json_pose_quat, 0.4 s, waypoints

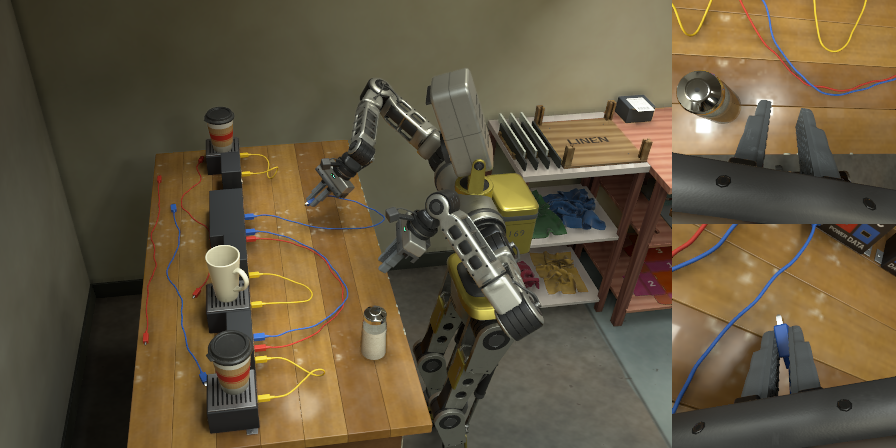R 465 -152 1168, 67 0 -74, 47 -77 43, 10. L 344 297 1300, 57 -9 -82, -17 -99 -1, 24. Base. Camera 633 1548 2411, -11 -78 -61, -99 14 0
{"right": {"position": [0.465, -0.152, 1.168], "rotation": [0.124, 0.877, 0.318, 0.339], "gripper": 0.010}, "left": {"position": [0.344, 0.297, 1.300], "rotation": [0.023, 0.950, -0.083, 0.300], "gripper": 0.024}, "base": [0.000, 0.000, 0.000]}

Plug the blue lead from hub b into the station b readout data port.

{"right": {"position": [0.499, -0.189, 1.193], "rotation": [0.367, 0.797, 0.323, 0.354], "gripper": 0.000}}
